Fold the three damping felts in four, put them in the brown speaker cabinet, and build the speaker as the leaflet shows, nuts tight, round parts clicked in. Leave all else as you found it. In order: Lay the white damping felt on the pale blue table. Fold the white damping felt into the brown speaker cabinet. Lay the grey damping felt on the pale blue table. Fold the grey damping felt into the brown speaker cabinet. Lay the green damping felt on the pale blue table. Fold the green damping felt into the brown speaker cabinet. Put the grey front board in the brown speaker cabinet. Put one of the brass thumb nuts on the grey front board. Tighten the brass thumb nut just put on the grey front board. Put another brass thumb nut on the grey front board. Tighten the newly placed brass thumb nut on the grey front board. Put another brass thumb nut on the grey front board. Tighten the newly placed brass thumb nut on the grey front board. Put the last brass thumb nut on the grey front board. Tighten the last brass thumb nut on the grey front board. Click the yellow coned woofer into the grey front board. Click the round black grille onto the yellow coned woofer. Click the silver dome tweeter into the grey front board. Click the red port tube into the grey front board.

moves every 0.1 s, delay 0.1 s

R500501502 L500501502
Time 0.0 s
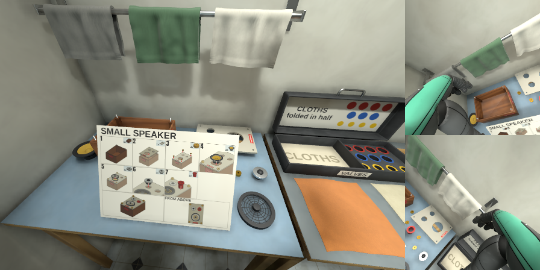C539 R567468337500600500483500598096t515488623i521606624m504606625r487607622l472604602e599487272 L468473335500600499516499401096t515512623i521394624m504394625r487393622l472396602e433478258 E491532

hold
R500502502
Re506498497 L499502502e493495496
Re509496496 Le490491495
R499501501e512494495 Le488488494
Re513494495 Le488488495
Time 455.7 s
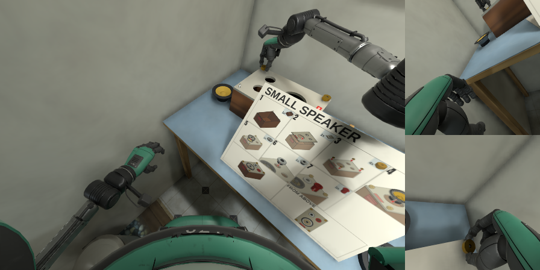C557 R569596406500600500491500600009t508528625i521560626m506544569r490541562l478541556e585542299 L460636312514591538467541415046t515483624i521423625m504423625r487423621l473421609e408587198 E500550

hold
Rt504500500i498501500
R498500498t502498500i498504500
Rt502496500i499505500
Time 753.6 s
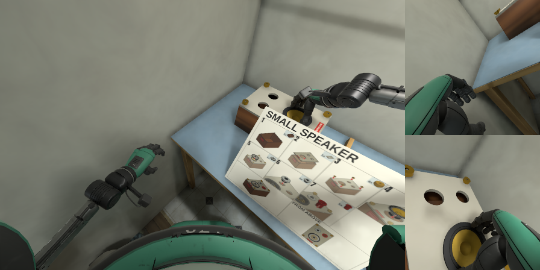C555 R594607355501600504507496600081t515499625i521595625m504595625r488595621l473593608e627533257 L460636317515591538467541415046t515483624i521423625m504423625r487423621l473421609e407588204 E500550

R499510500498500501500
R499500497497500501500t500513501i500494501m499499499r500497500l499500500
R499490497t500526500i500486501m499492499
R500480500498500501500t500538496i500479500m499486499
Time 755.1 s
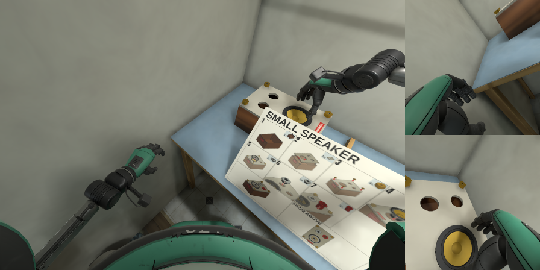C555 R594597353499600497507503600081t515499625i521595626m504595625r488595621l473596606e627531254 L459636316515591538467541415046t515483624i521423625m504423625r487423621l473421609e406588202 E500550

B499500498
B495499489
B488497473
B480495456
B474493442
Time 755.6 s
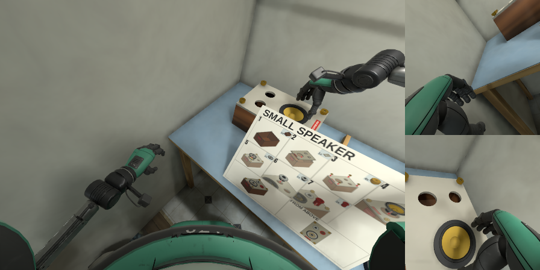C555 R594597353500600497507503600081t515499625i521595626m504595625r488595621l473596606e628531253 L460636315515591538467541415046t515483624i521423625m504423625r487423621l473421609e407588201 E500550

B470493434
B469492432
R497505508 B471493436
B477495446
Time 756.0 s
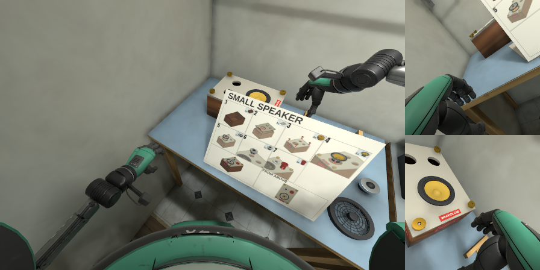C554 R594596356499600498507502600081t515499625i521595626m504595625r488595621l473596606e626531261 L459635319514591539467542415046t515483624i521423625m504423625r487423621l473421609e405589209 E500550

B483497460
B491498478
hold
hold
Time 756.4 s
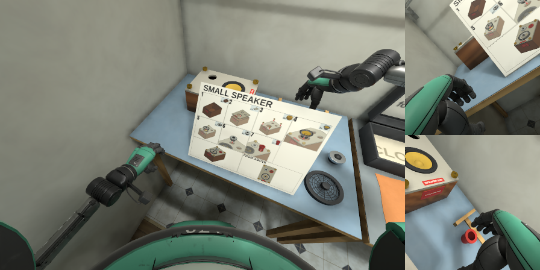C554 R594596356499600498507502600081t515499625i521595626m504595625r488595621l473596606e626531260 L459635319514591539467541415046t515483624i521423625m504423625r487423621l473421609e406589208 E500550

hold
hold
hold
hold
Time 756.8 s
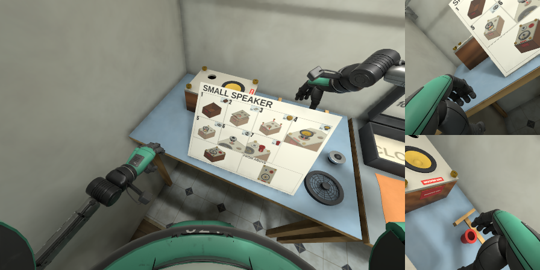C554 R594597355499600497507503600081t515499625i521595626m504595625r488595621l473596606e627531259 L459636318515591538467541415046t515483624i521423625m504423625r487423621l473421609e406589206 E500550

hold
hold
hold
hold
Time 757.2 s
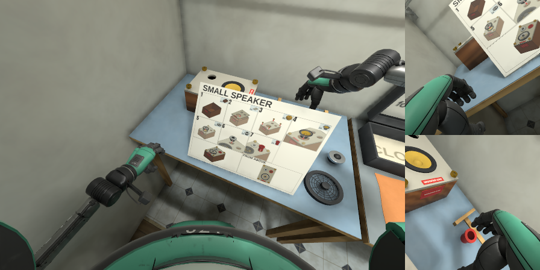C554 R594597355499600498507502600081t515499625i521595626m504595625r488595621l473596606e627531259 L459636318514591538467541415046t515483624i521423625m504423625r487423621l473421609e406589206 E500550

L499501501 B500500500 E497500
E479499
E449497
E416495
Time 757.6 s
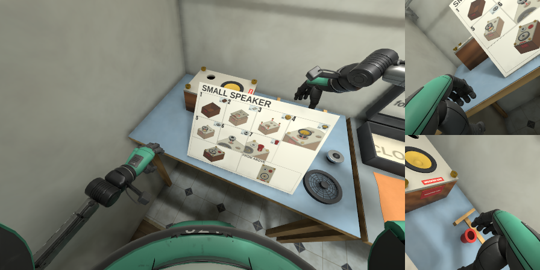C554 R592596357499600498505502600081t515499625i521595626m504595625r488595621l473596606e626531261 L458636318514591539468541414046t515483624i521423625m504423625r487423621l473421609e406589205 E499550

E393494
E389494
E406495
E439497
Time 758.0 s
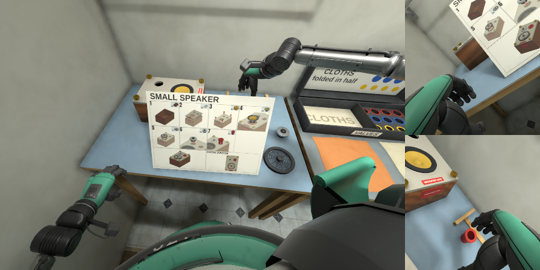C553 R539597380500600498468502595081t515499625i521595626m504595625r488595621l473596606e607531304 L430636294499591541502541409046t515483624i521423625m504423625r487423621l473421609e423589171 E477549

hold
hold
hold
hold
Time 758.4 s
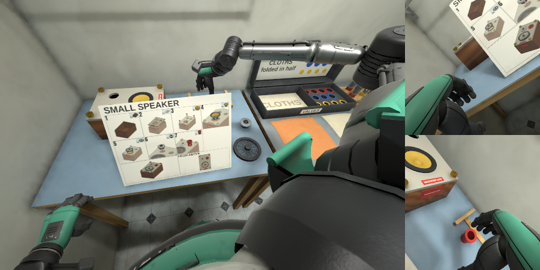C552 R508597384501600498449502586081t515499625i521595626m504595625r488595621l473596606e590532323 L418636277490591540521541411046t515483624i521423625m504423625r487423621l473421609e438589155 E465548

hold
hold
R503502501500499500500t500502500i500499500m500497500r500497500l500498501
R509504502500498500500t500507500i500493500m500492500r500491500l500493503
R518506503500496500500t500511500i500489500m500488500r500488500l500489503
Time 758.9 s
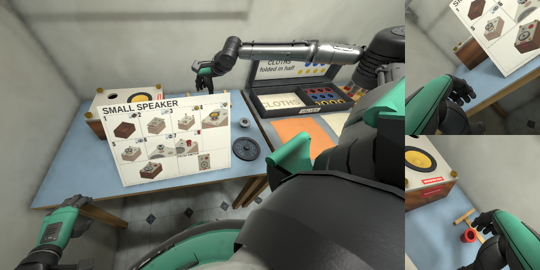C552 R508597384501600498448502585080t515499625i521594626m504594625r488594621l473596607e590532323 L418636277490591540522541411046t515483624i521423625m504423625r487423621l473421609e438589155 E465548

R525507505501495500500t500510500i500490500m500488500r500488500l500489502 L499502500
R530508506501494500500t500510500i500490500m500488500r500489500l500489500
R531509505500494500500t500509500i500491500m500495500r500495500l500497499
R532509505500494500500t500502500i500495500m500496500r500496500l500497500
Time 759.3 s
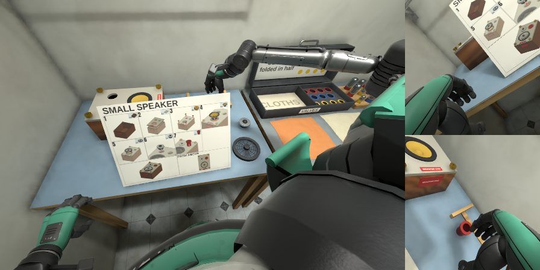C552 R519600386501600499441501581051t515513625i521580626m504578626r488578622l473580609e596534318 L418636277490591540522541411046t515483624i521423625m504423625r487423621l473421609e438589155 E465548

R532509505501494500500t500503500i500497500l500498500
R531509503501493500500t500500499i500498500m500499500
R529510499500493500500t501510498i500493499m500497499
R526512492500494500500t500502500i500499500m500499500
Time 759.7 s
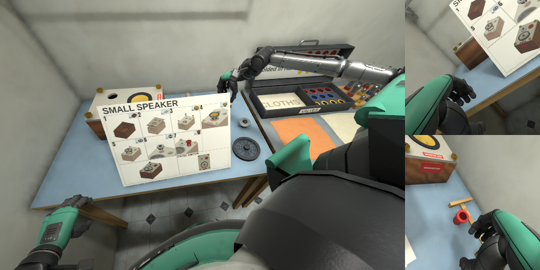C552 R533603388500600500434500575044t515516624i521575626m504576626r488576622l473578609e602537312 L418636277490591540522541411046t515483624i521423625m504423625r487423621l473421609e438589155 E465548

R522514485500495500500
R520515480500495500500i500503500m500501500e517513470
R519516477499495500500e517511469
R518517476499495500500e515510469
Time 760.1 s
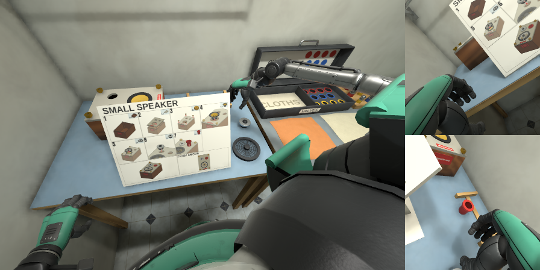C552 R543608382500600501429499570042t515518624i521575625m504575625r488576622l473578609e608540303 L418636277490591540522541411046t515483624i521423625m504423625r487423621l473421609e438589155 E465548

R519517476499495500500e514507469
R518516477500495500500e512509469
R518516476500495499500e511509468
R515515476500496500500
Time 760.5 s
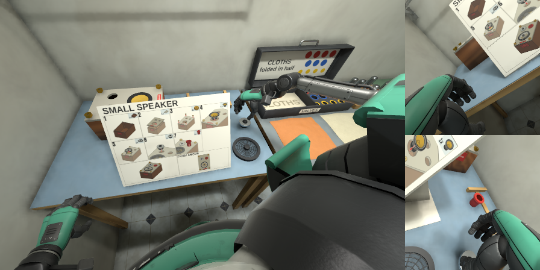C552 R552615372500600500424500565042t515518625i521575625m504575625r488576622l473578609e613543293 L418636277490591540522541411046t515483624i521423625m504423625r487423621l473421609e438589155 E465548

R511515476499496500500
R506515475
R501513475
R498513474
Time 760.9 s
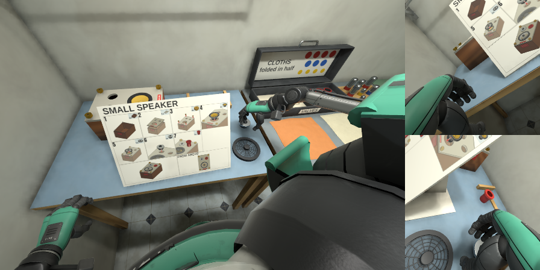C552 R556621362500600500421500561042t515518625i521575625m504575625r488576622l473578609e616545284 L418636277490591540521541411046t515483624i521423625m504423625r487423621l473421609e438589155 E465548

R497513474e504503475
R496513475e503504476
R496513477
R497512483
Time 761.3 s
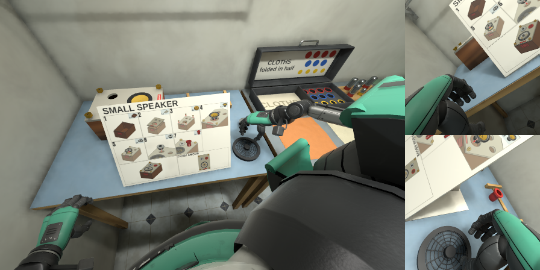C552 R556626351500600500421500561042t515518625i521575625m504575625r488576622l473578609e617545276 L418636277490591540522541411046t515483624i521423625m504423625r487423621l473421609e438589155 E465548

R498513489
R497510495
R497508498
hold
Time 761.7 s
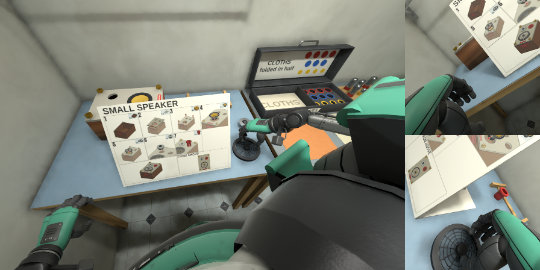C552 R556630347500600500421500561042t515518625i521575625m504575625r488576622l473578609e618545273 L418636277490591540522541411046t515483624i521423625m504423625r487423621l473421609e438589155 E465548

hold
hold
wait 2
R496501502
hold
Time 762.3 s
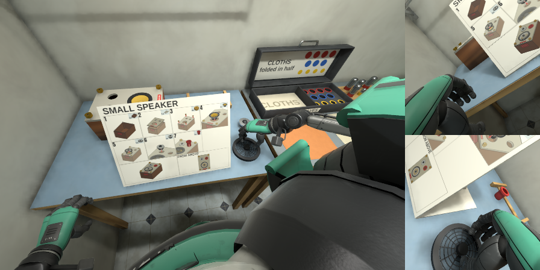C552 R556630347500600500421500561042t515518625i521575625m504575625r488576622l473578609e618545274 L418636277490591540522541411046t515483624i521423625m504423625r487423621l473421609e438589155 E465548

hold
hold
R498503500t500502500r500498500l500498500
R498505499t501510499i500495500m500498500
R498507499t500502500i500498500
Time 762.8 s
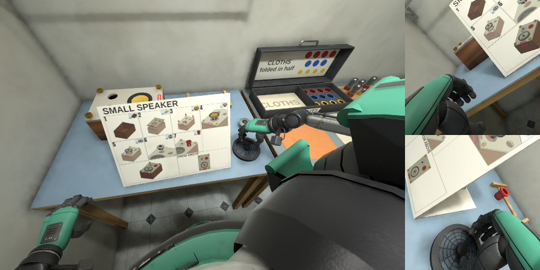C552 R556630348500600500421500561042t515518625i521575625m504575625r488576622l473578609e618545275 L418636277490591540522541411046t515483624i521423625m504423625r487423621l473421609e438589155 E465548

R498509499t500510498i500495499m500497499
R498510499t499497500i500501500m500499500
R498510499
R498508499t500494501m500501501e501496500
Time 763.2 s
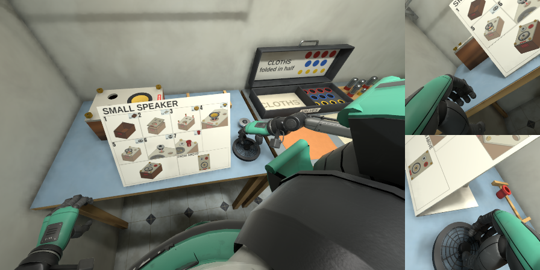C552 R556634347500600500421500561031t515526623i521571625m504573625r488574622l473576609e617545276 L418636277490591540522541411046t515483624i521423625m504423625r487423621l473421609e438589155 E465548

R497506499e501494500
Re501496498
hold
hold
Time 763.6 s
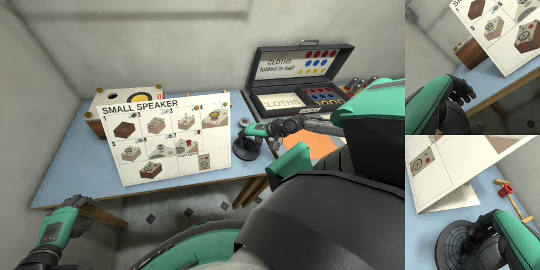C552 R556636347500600500421500561038t515521624i521573625m504574625r488574622l473576609e617543278 L418636277490591540522541411046t515483624i521423625m504423625r487423621l473421609e438589155 E465548

hold
hold
Re502497495
R497502500
R497503500e502495500
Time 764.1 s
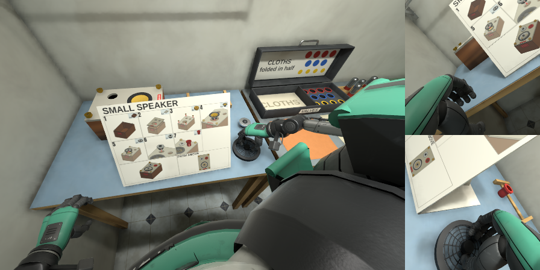C552 R556636347500600500421500561038t515521624i521573625m504574625r488574622l473576609e617543278 L418636277490591540521541411046t515483624i521423625m504423625r487423621l473421609e438589155 E465548

R497504499e500493500
R497504499e500493502
R497504499500499500500e500495501
R497503500e500495501
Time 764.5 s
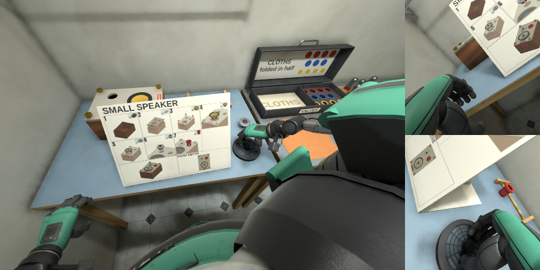C552 R556637347500600500421500561038t515521624i521573625m504574625r488574622l473576609e617540281 L418636277490591540522541411046t515483624i521423625m504423625r487423621l473421609e438589155 E465548

R496504500e500496501
R496504499e500496501
R496504499e500497500
R497501499e502502492 L498501501
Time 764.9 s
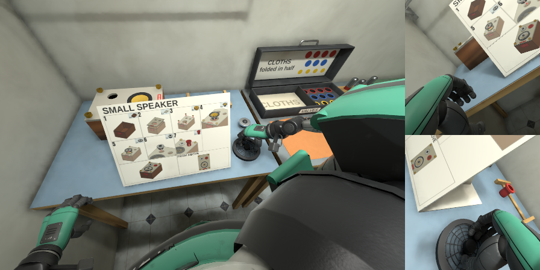C552 R556638347500600500420500561038t515520624i521573625m504573625r488574622l473576609e617538284 L418636277490591540522541411046t515483624i521423625m504423625r487423621l473421609e438589155 E465548

Ri500501500
R496501500
hold
hold
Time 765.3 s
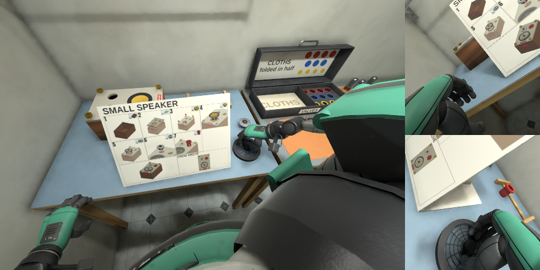C552 R556638347500600500420500561038t515520624i521573625m504573625r488574622l473576609e617539283 L418636277490591540521541411046t515483624i521423625m504423625r487423621l473421609e438589155 E465548

hold
Rt500506500i500495500m500495500r500495500l500495500 L499502500
R497501499t500511500i500490500m500489500r500489500l500490500
Rt500512500i500488500m500488500r500488500l500488500
Rt500505500i500496500m500498500r500494500l500494500
Rt501508498i500497499m500499499r500497500l500496500
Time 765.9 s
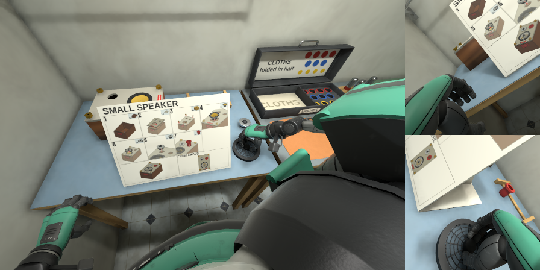C552 R556638347500600500420500561021t515529625i521564625m504564626r488564622l473567609e617539283 L418636277490591540521541411046t515483624i521423625m504423625r487423621l473421609e438589155 E465548

Rt501515495i500495498m500497498
Rt501516494i500493497m500495497
Rt500511496i500492498m500494498r500499500l500499500
Rt500510497r500497500l500498500
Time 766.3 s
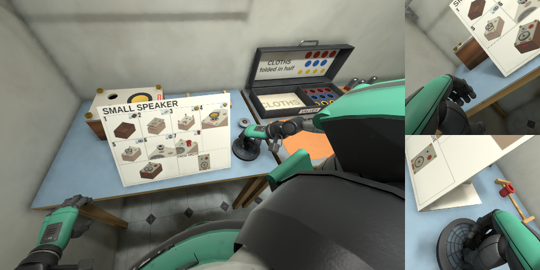C552 R556638347500600500420500561017t516533623i521564625m504565625r488561622l472563609e617539283 L418636277490591540522541411046t515483624i521423625m504423625r487423621l473421609e438589155 E465548

hold
hold
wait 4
R497499500
R497497500
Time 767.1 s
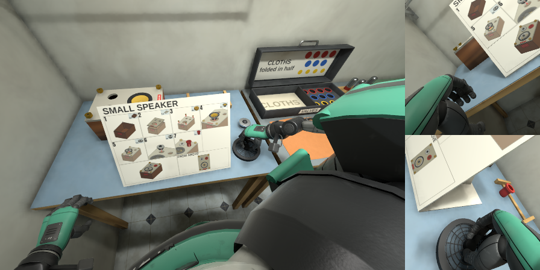C552 R556638347499600500420500561017t515531624i522563625m504564625r488558622l472561609e617539283 L418636277490591540522541411046t515483624i521423625m504423625r487423621l473421609e438589155 E465548

R497494500500501499500
R497491500
R498487501
R499484503
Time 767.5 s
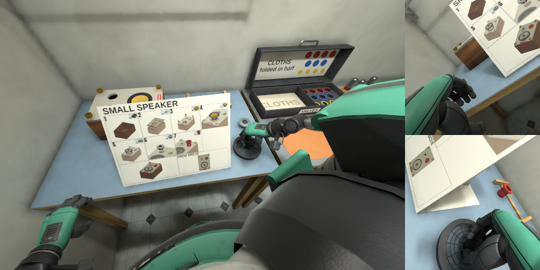C552 R557635347500600500421500561017t515531624i522563625m504564625r488558622l472561609e617538282 L418636277490591540522541411046t515483624i521423625m504423625r487423621l473421609e438589155 E465548

R500480506500500499500
R501478509
R502477513
R501477516
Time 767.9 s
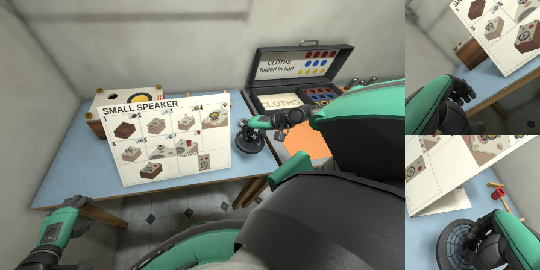C552 R558627350501600500421500561017t515531624i522563625m504564625r488558622l472561609e618537278 L418636277490591540522541411046t515483624i521423625m504423625r487423621l473421609e438589155 E465548

R499479521e500504499
R497482525e499505505
R495484529500501500500e497506512
R493485531e496504516
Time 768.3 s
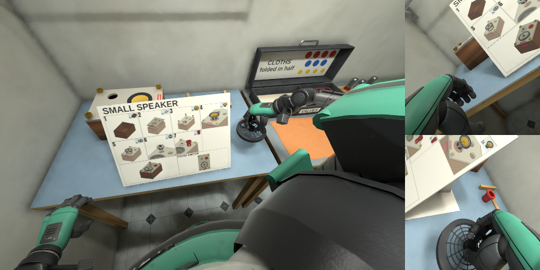C552 R558617359501600500421500561017t515531624i522563625m504564625r488558622l472561609e617537280 L418636277490591540522541411046t515483624i521423625m504423625r487423621l473421609e438589155 E465548

R492486533e495504518
R493487533
R492487532
R489486531
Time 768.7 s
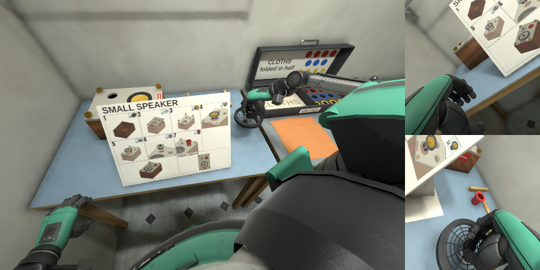C552 R556611372500600500421500562017t515531624i522563625m504564625r488558622l472561609e615538290 L418636277490591540521541411046t515483624i521423625m504423625r487423621l473421609e438589155 E465548

R484487528
R480487524
R475487520
R472488518
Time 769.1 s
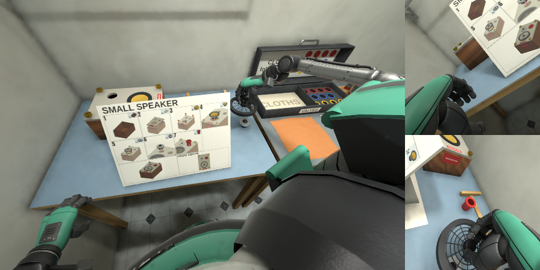C552 R549605383500600500421500562017t515531624i522563625m504564625r488558622l472561609e610537300 L418636277490591540521541411046t515483624i521423625m504423625r487423621l473421609e438589154 E465548

R469488517
R469488516
R468488516
R468489516501500499500
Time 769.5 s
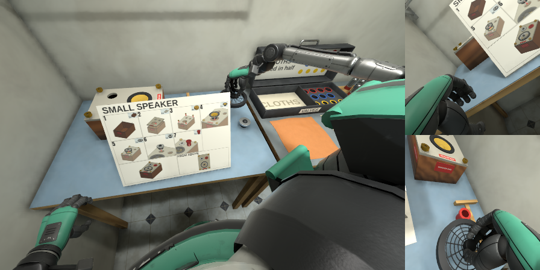C552 R538599390500600500421500562017t515531624i522563625m504564625r488558622l472561609e604536309 L418636277490591540522541411046t515483624i521423625m504423625r487423621l473421609e438589154 E465548

R467490514
R466491511
R463493508
R461495504e487494513
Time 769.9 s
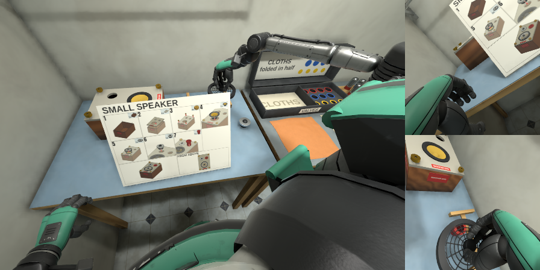C552 R524595395501600500421501562017t515531624i522563625m504564625r488558622l472561609e596535318 L418636277490591540522541411046t515483624i521423625m504423625r487423621l473421609e438589155 E465548

R459497501
R457498499
R456501497
R456500498
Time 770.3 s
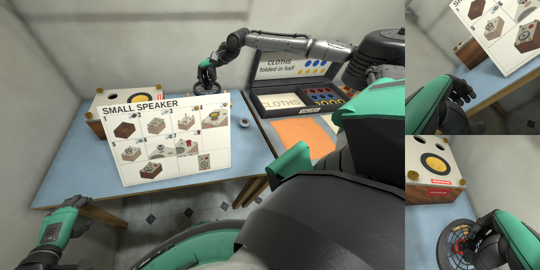C552 R507594395501600500421501562017t515531624i522563625m504564625r488558622l472561609e587534326 L418636277490591540522541411046t515483624i521423625m504423625r487423621l473421609e438589155 E465548

R457500498
R457499497
R457499497e481495509
R456499498
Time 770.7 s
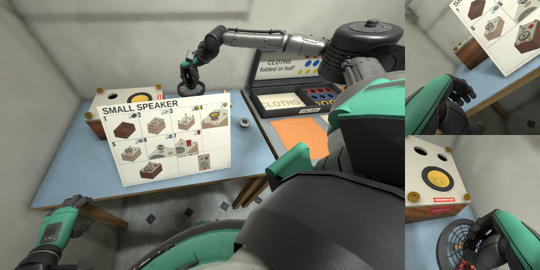C552 R490593393501600500421501562017t515531624i522563625m504564625r488558622l472561609e576533332 L418636277490591540522541411046t515483624i521423625m504423625r487423621l473421609e438589155 E465548

R457500498
R457501497
R459502497
R460502497
